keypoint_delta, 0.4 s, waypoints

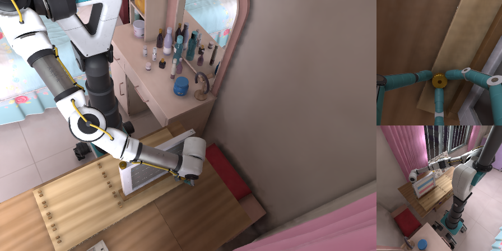R 147 1079 435, 1 100 5, -44 -4 90, 24, tips 0 -19 199, 16 9 200, -16 9 200. Base. Camera 1109, 13 83 54, 99 -15 0

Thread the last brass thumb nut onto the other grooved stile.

R500500500492499516508501484t500506499i491495498m508496498
